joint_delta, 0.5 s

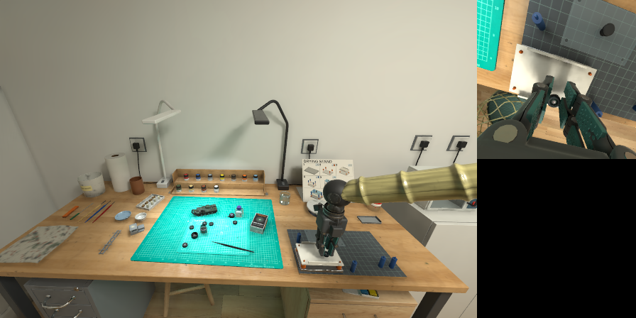R joints 151 57 15 121 -72 -61 50, 591 -411 90, 0 1 -100, -19 -98 -1, 21. Torso joints 522. Base. Camera 141 -17 648, 91 -15 -38, -16 -99 0

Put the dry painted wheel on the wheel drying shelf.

R505503490501498495503479 T499 B500500500
